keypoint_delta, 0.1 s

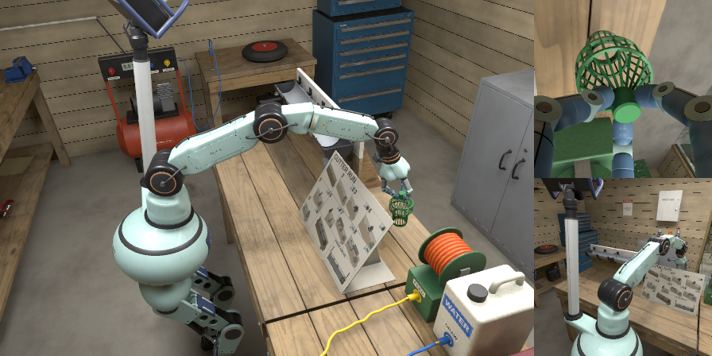R 398 866 1079, 33 94 -2, 94 -33 -6, 20, tips 0 -17 147, 16 10 146, -16 9 146. Base. Camera 1068, -4 58 81, 100 6 0

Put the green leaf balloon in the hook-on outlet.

R481460526511495500483505504t500504498i495497498m503498498
